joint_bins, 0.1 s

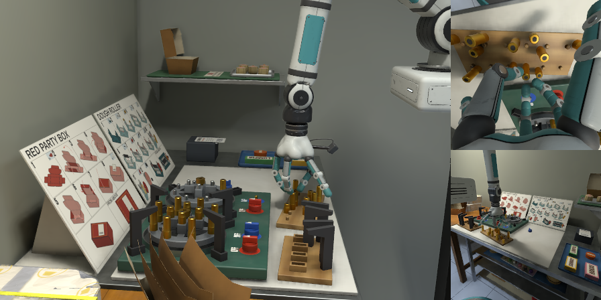R joints -9 46 126 1 8 -19, 432 62 86, 0 0 -100, 89 46 0, 24, tips 0 -20 147, 113 -37 129, 12 16 146, -11 16 146, -113 -36 129. Torso joints 828. Base. Camera 497 1464 525, 9 -97 -24, -100 -9 2

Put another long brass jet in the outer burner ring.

128 130 127 128 127 128 38 128 129 128 128 128 128 128 128 128 128 128 128 128 128 128 128 128 128 128
